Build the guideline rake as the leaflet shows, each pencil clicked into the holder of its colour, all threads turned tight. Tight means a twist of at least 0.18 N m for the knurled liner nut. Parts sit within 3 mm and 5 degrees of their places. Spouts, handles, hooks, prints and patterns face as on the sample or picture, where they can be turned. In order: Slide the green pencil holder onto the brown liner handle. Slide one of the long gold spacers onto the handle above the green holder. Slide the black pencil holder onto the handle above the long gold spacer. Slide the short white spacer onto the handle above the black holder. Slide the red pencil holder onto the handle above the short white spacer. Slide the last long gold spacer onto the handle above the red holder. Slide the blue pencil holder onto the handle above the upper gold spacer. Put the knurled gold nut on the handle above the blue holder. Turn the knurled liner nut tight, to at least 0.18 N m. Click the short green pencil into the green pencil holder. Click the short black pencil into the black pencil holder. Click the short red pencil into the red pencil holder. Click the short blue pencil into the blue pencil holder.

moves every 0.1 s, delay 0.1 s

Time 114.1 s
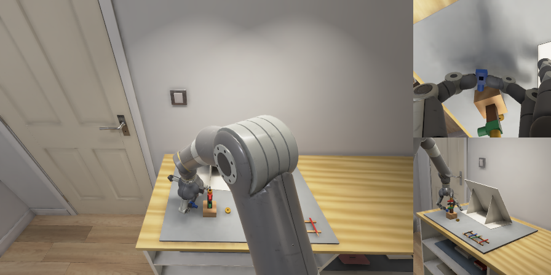C536 R484677368501600502544498590013t500480658i530604672m500516660r470609669e519542302

R501480500500509500500
R501471499500515500500t500503499i500498501r500496502
R503466499500520500500i500497501r500496502
R505462498499524500500
R507459498499526500500r500496502
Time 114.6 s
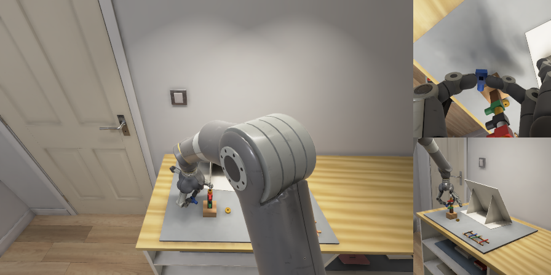C536 R485663368501600502566498575013t500479658i530601673m500516660r470605672e522537293

R510458497500526499500
R514459496500526499500r500496502
R517462495499526500500
R520466496499525500500
R526477498499523500500
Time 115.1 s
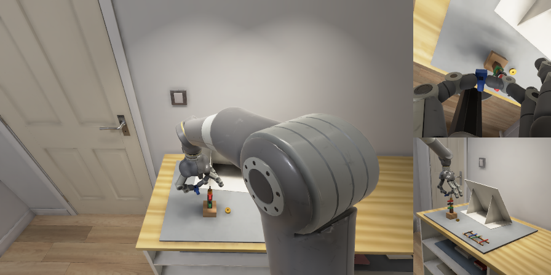C536 R492641366501600501594499534013t500479658i530600674m500516660r470600674e528531281

R529488499500520500500
R525496500500516499500
R519499500499512499500
R509501500
R503501500
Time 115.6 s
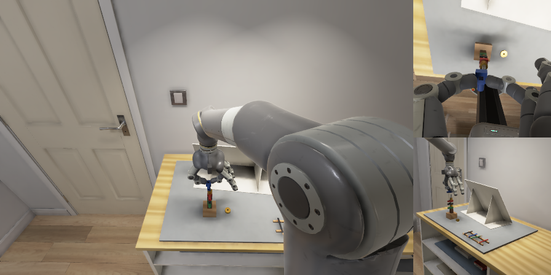C536 R504636365501600500600499503013t500479658i530600674m500516660r470600674e532529278

hold
hold
R500502500
R501504500
R501505500500499500500
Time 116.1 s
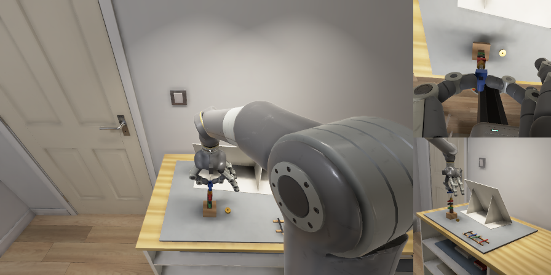C536 R505637365502600500600498503013t500479658i530600674m500516660r470600674e531529279

R500506500
R500506500
R500506500
R500507500
R500507500
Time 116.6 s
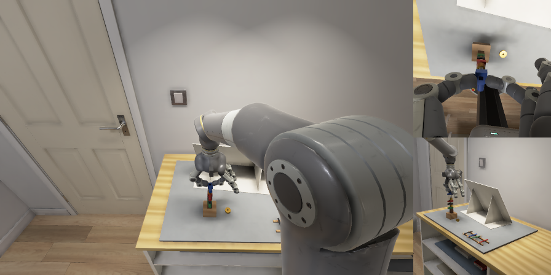C536 R505641365502600500600498504013t500479658i530600674m500516660r470600674e531530280

R500508500
R500508500501500500500
R500507500
R500505499
hold
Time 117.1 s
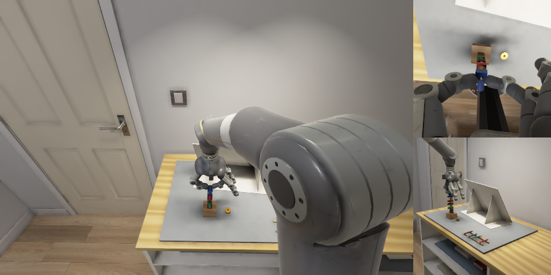C536 R505645365502600500600498504013t500479658i530600674m500516660r470600674e530530281

hold
R500500500
hold
Rm500496498
Rt500501500m500499500
R500501500t500499500m500501500
Rt500497500m500502500
R501499500t500496500m500504500
R502490499500496500500t500492500i500510494m500510500r500510494
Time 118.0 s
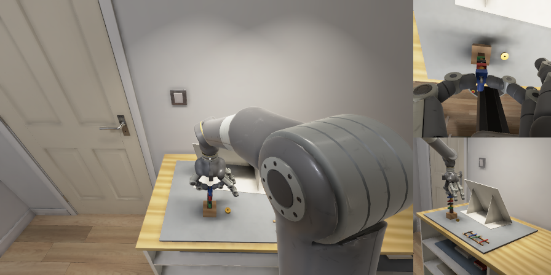C536 R505645365502600500600498504017t500477659i530600674m500518660r470600674e530530281

R505481497500491500500i500515491r500516490
R515480491500485500500t500496499i500515490r500518488
R526487486500481500500i500512492r500513490
R533505489500479500500i500509494r500510493
R534523495499477500500i500507495r500506495
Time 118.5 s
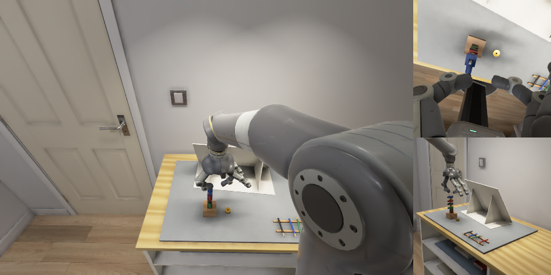C536 R515639361501600502594498533031t500472657i530619661m500526660r470620660e536528274

R527537502499476500500i500505496r500504497
R520544506500477499500
R513547507500477499500i500502498
R507546508501477500500
R504543507501479500500
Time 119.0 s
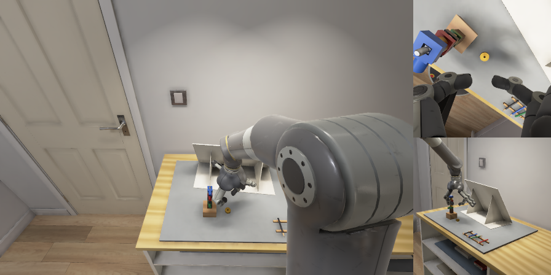C536 R525663363501600501570499571031t500471658i530624657m500526660r470625657e534531286

R503537505501482500500
R501529504501486500500
R501521502501490500500
R500511500
hold
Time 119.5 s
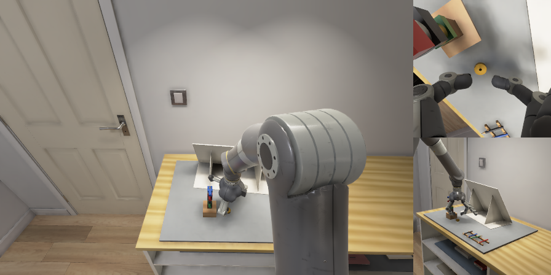C536 R526677365501600502552498586031t500471658i530624657m500526660r470625657e533536296

R500499500500500500500
hold
hold
R500505500
R500510500
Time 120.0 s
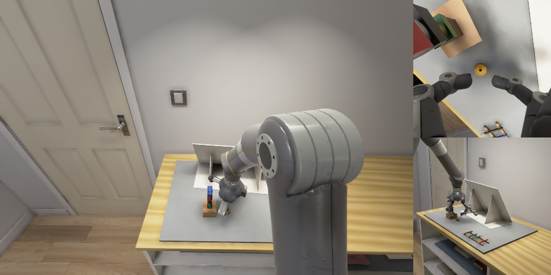C536 R526678365501600502552498586031t500471658i530624657m500526660r470625657e533536297

R499513500
R500513500
R500511500
R500508500
R500504500
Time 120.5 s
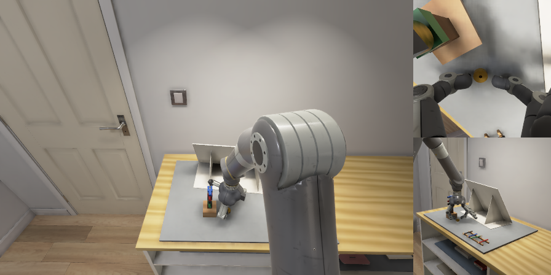C536 R526684365501600502552498586031t500471658i530624657m500526660r470625657e532539301

hold
hold
R500500500t500504500m500496500
Rt500505500m500495500
Rm500495500
Rt500503500m500495500
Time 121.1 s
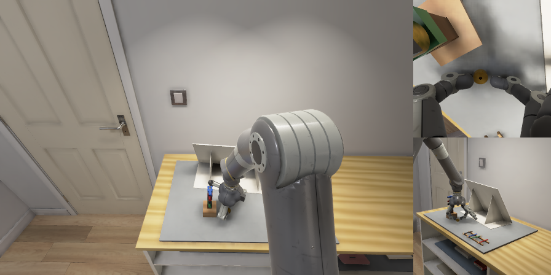C536 R526684365501600502552498586023t500475658i530624657m500522660r470625657e532539301

Rt500503500m500495500
R500500500t500503500m500495500
Rt500503500m500495500
Rt500500499m500499499
R500498500t500501498i500496504m500496497r500496504
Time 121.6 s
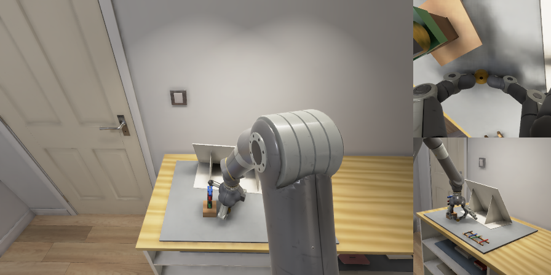C536 R526684365501600502552498586018t500477658i530624657m500518661r470625657e532539301

R500495500t500502498i500493506m500495497r500493506
R500490500t500503499i500493506r500493506
R500488500i500492506m500495498r500492506
R500486500i500492506r500492506
R500486500t500504498i500492506r500492506
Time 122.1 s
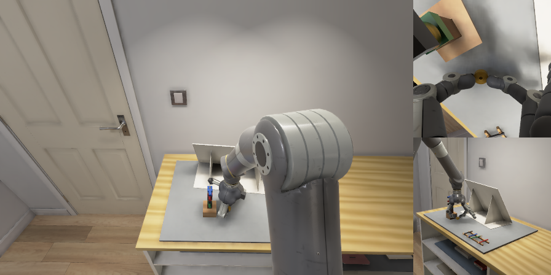C536 R526679365501600502552498586018t500476658i530614665m500518660r470614665e533537298

R500492499i500492505r500492505
R501498500
Ri500496502
Ri500495503r500496502
R500498500500499500500i500494503r500495503
